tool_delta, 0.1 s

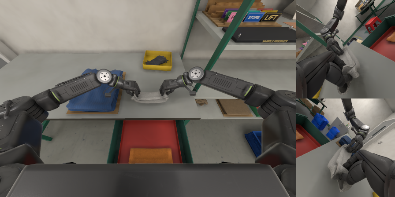R 90 463 361, -27 96 7, -96 -27 -2, 8, tips 12 23 104, 18 44 106, 4 43 108, -10 39 102, -24 40 92. L -68 464 354, 28 96 8, -96 28 1, 6, tips 12 -24 104, 18 -43 106, 2 -42 107, -11 -39 103, -23 -40 92. Base. Head 0 54. Camera 685, 0 82 58, 100 0 0

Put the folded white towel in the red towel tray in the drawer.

R534500497500501500492t504536483i497476488m501486492r501496498l500500500 L533499496500501500495t504468485i497522489m503513492r500500499l499500500 B500500500
